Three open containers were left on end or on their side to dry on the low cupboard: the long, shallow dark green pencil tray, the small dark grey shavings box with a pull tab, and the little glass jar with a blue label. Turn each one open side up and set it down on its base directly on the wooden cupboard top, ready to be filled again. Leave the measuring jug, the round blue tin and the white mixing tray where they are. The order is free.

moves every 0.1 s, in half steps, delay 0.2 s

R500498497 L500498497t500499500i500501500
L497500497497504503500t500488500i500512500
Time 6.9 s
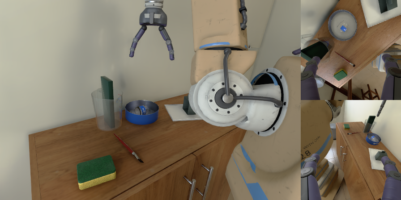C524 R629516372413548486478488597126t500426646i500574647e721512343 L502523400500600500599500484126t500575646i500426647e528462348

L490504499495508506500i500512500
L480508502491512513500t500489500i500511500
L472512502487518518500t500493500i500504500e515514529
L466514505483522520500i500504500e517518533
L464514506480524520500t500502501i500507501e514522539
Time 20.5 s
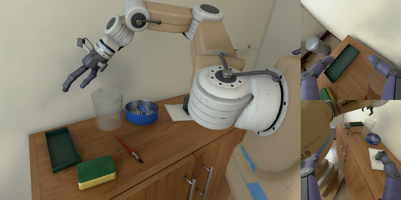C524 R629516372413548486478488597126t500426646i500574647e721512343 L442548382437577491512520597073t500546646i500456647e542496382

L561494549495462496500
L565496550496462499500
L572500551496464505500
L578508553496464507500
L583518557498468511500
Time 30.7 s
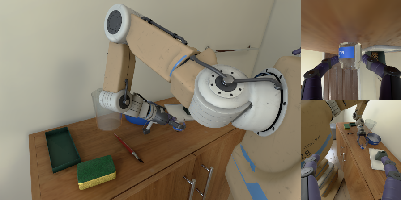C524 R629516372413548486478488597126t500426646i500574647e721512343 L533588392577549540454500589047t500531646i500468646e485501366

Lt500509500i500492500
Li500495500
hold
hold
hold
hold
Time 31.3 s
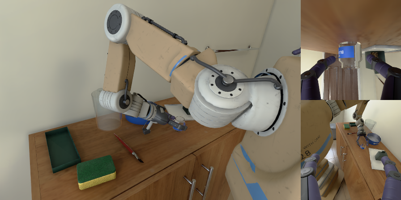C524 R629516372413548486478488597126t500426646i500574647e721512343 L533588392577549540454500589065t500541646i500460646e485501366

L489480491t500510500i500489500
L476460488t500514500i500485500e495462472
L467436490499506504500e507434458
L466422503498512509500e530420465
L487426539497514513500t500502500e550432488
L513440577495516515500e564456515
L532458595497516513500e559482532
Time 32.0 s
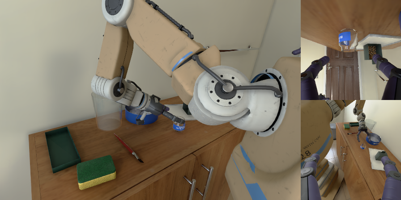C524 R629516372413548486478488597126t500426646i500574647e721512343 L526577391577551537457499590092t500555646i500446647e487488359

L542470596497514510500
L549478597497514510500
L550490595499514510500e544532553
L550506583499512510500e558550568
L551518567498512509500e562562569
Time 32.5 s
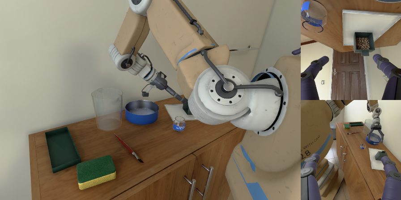C524 R629516372413548486478488597126t500426646i500574647e721512343 L535566418575563521473499596094t500555646i500445646e504485369

L541524541498510506500e548556552
L528522516499508504500e528540532
L513514503e513524516
hold
hold
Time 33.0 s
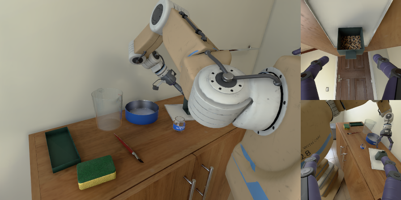C524 R629516372413548486478488597126t500426646i500574647e722512343 L545571430572568512482501598094t500555646i500445646e514495380

hold
hold
hold
L508512499
L517526499t500493500i500505500
L521534500
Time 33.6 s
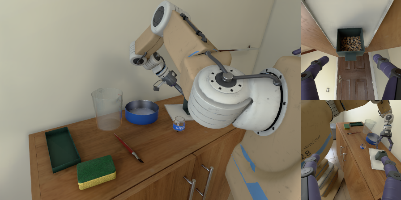C524 R629516372413548486478488597126t500426646i500574647e722512343 L545572431572568513483500598094t500555646i500445646e515496380

L526538501t500495500i500505500
L523536501i500505500
L518530500i500505500
L513520498t500499500i500505500
L507512498t500497500i500505500
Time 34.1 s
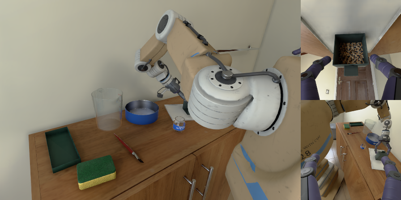C524 R629516372413548486478488597126t500426646i500574647e721512343 L551582432572568513483500598081t500549646i500451646e520503384

L504504498i500505500
Lt500497500i500505500
Lt500497500i500505500
Lt500497500i500505500
Lt500497500i500505500
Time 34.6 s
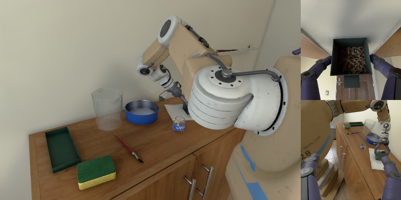C524 R629516372413548486478488597126t500426646i500574647e721512343 L553585432572568513483500598071t500546646i500458646e521504385

Lt500498500i500503500
Lt500494500i500509499
Lt500489499i500515498
Lt500488499i500517498
L501494496499500507500t500487498i500518497
L503490497498500514500
L504480498497502521500i500518497
L503472497495502527500
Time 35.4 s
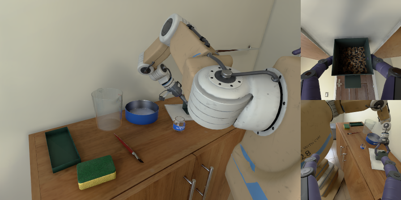C524 R629516372413548486478488597126t500426646i500574647e721512343 L553585432569572512482500598065t500543646i500461646e524502385

L503460497495500530500
L503456497495500530500
L503460497496500526500
L501470498497500519500
L501482498
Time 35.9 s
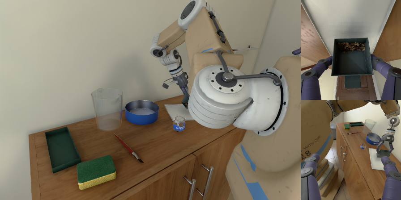C524 R630516372413548486478488597126t500426646i500574647e721512343 L553577432550586509483500599065t500543646i500461646e535493381

hold
L498498496500500500500
hold
hold
L500496503506506500500
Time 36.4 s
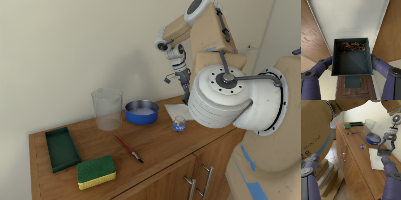C524 R629516372413548486478488597126t500426646i500574647e721512343 L553574432545589508483500599065t500543646i500461646e539490379

L503496508510514501500
L504496514514520502500
L504494517520526501500
L506492521524528502500
L506494521524530502500
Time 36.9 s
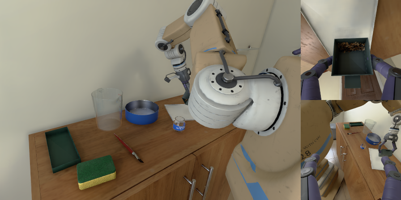C524 R630516372413548486478488597126t500426646i500574647e721512343 L553574435545589511497489599065t500543646i500461646e539492380

L507494522523530504500
L507494522525528505500
L507494522525528505500
L507494522523528504500
L508494525525530505500
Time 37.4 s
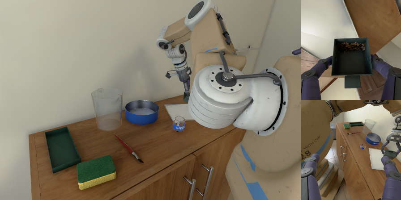C524 R630516372413548486478488597126t500426646i500574647e721512343 L555573442545588518525469592065t500543646i500461646e540494381

L506496524523530507500
L506496524523528507500
L506496524523528507500
L508494525523528507500
L507496522525526508500
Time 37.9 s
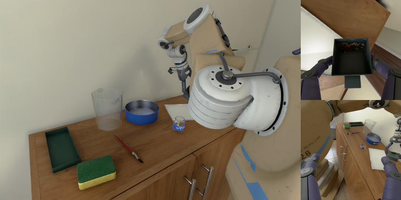C524 R630516372413548486478488597126t500426646i500574647e721512343 L557572450545586524551453572065t500543646i500461646e540498383

L506498524525528508500
L507498522523528510500
L506500524523528510500
L507498522523528510500
L506500521523526510500
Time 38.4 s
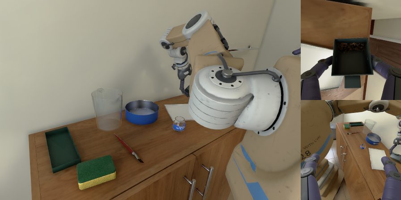C524 R630516372413548486478488597126t500426646i500574647e721512343 L559572457545584530571446545065t500543646i500461646e540502385

L507500522525526511500
L506502521524526512500
L507502519524526512500
L506502518524526512500
L506504518524526512500
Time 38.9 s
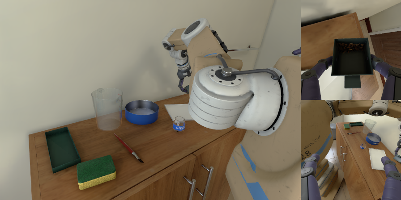C524 R630516372413548486478488597126t500426646i500574647e721512343 L561573464545582536584448513065t500543646i500461646e540507386

L504506517524526512500
L504508514524526512500
L507506514524526512500
L504508514524526515500
L504510511524526515500
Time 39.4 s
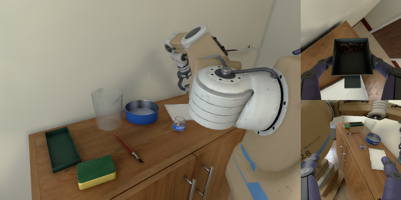C524 R630516372413548486478488597126t500426646i500574647e721512343 L562575469545579542589458484065t500543646i500461646e540511387

L502512510524526515500
L502512510521524515500
L503514505521522515500
L503514503521522515500
L503512503520520514500
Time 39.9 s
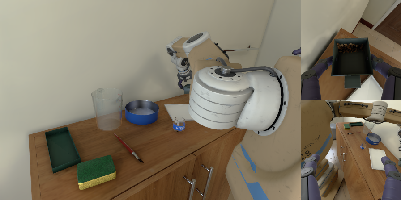C524 R630516372413548486478488597126t500426646i500574647e721512343 L563579474544576547587477456065t500543646i500461646e542515388

L502512501517518511500
L500512500515516510500
L498512499512512510500
L500516497509510508500
L500522497
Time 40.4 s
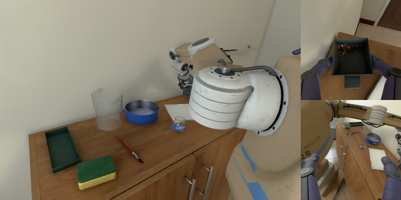C524 R630516372413548486478488597126t500426646i500574647e721512343 L564583475543574552579497439065t500543646i500461646e547519388

L498526499
L500522497502500501500
L501514496
L500506494
Lt500491500i500514498
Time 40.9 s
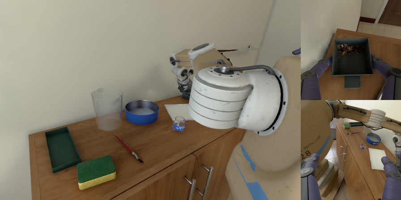C524 R630516372413548486478488597126t500426646i500574647e721512343 L564590476543573553577501436065t500543646i500461646e547523388

Lt500497500i500505500
Lt500501500i500499500
Lt500503500i500497500
Lt500505500i500495500
Lt500509500i500488500
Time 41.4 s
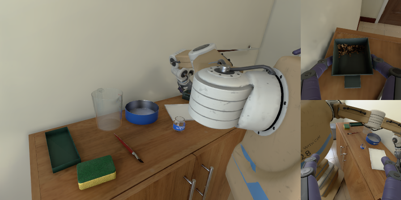C524 R630516372413548486478488597126t500426646i500574647e721512343 L564590476543573553577500436068t500545646i500460647e547523388

Lt500505500i500490500
Li500494500
Lt500499500
hold
hold
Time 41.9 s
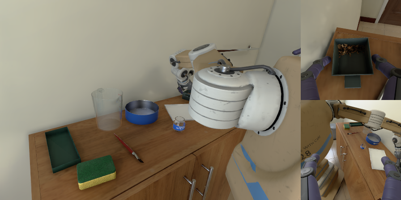C524 R630516372413548486478488597126t500426646i500574647e721512343 L564590476543573553577501436085t500551646i500450647e547523388

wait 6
L492480488t500512500i500488500
L486460480t500514500i500485500
L481438473t500513500
L478422468e503444490
L476410466
L478408471
L481414476e483444486
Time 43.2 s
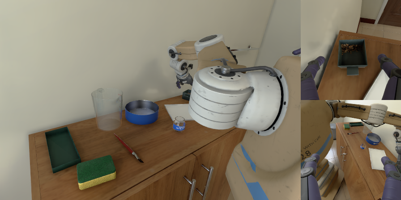C524 R630516372413548486478488597126t500426646i500574647e721512343 L560576470543573553577501437114t500566646i500435647e551510385

L486424483498500499500
L492440488
L495460490e481476494
L497480495e484484497
hold
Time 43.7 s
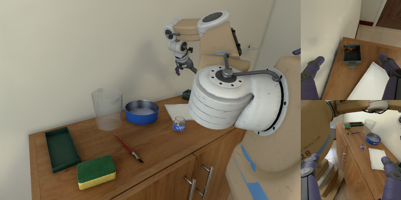C524 R630516372413548486478488597126t500426646i500574647e721512343 L556557466543573553577500437115t500566646i500435647e548498381

hold
hold
hold
hold
hold
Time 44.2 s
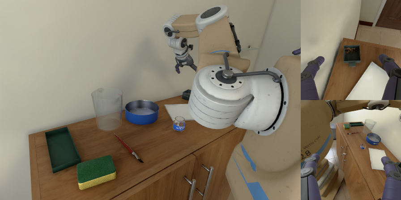C524 R630516372413548486478488597126t500426646i500574647e722512343 L556555466543573553577500437115t500566646i500435647e548497381

hold
hold
hold
hold
hold
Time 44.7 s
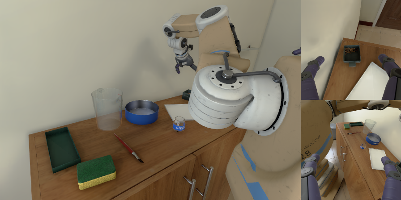C524 R630516372413548486478488597126t500426646i500574647e722512343 L556555466543573553577500437115t500566646i500435647e548497381

done
